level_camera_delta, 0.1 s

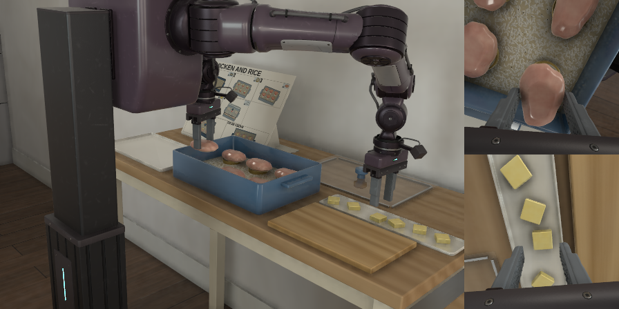R 375 499 1192, 0 100 0, -78 0 -63, 44. L -71 449 1466, 0 100 0, -51 0 -86, 55. Base. Camera 560, 1 31 95, 100 -2 0

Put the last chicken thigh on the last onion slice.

R500500500 L502529494500527500495 B500500500
